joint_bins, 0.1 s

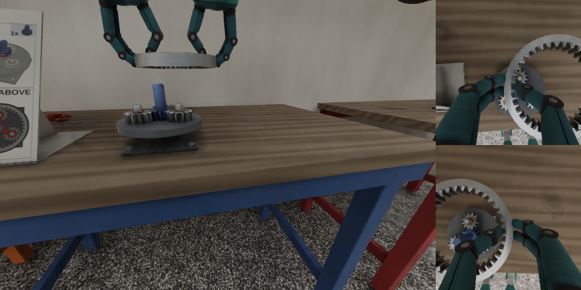R joints 102 42 -45 87 68 -105 145, 606 -87 186, 34 3 -94, 7 -100 0, 10, tips 0 -15 145, 12 12 146, -12 13 147. L joints 123 50 -81 85 -89 82 -34, 611 74 184, 34 -4 -94, -11 -99 0, 11, tips 0 16 144, 12 -11 146, -12 -12 146. Torso joints 421. Base. Camera 192 -18 139, 90 -18 -39, -20 -98 0

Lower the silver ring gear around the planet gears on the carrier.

128 128 128 128 128 128 128 1 128 128 128 128 128 128 128 128 128 128 127 128 127 128 128 128 0 128 128 128 128 128 128 128 128 128 128 120 137 128
